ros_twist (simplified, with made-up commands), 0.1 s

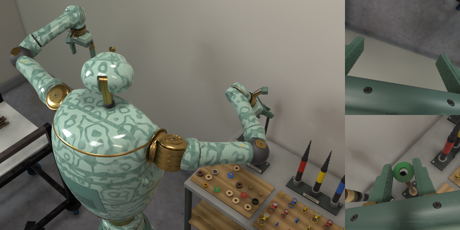R 591 -381 364, 54 -54 -65, -70 -72 1, 31. L 373 460 478, 0 0 -100, 0 100 0, 110. Base. Camera -656 -718 1536, 60 40 -69, 55 -84 -1

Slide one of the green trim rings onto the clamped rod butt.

right_twist: {linear: {x: 0.006, y: -0.003, z: -0.013}, angular: {x: 0.00, y: 0.00, z: 0.00}}
right_gripper: {position: 0.021}
left_twist: {linear: {x: 0.000, y: 0.000, z: 0.000}, angular: {x: 0.00, y: 0.00, z: 0.00}}
left_gripper: {position: 0.110}
cmd_vel: {linear: {x: 0.000, y: 0.000}, angular: {z: 0.00}}
